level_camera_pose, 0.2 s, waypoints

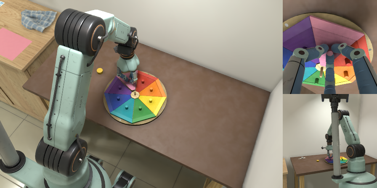R -55 985 708, 3 100 -8, 99 -2 10, 8, tips 0 -12 147, 10 6 147, -11 6 146. Base. Camera 1025, 0 84 54, 100 0 0
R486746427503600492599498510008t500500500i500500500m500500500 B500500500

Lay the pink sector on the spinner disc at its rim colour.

R486747427500600501599500510000t500507497i493495496m507496496 B501500500
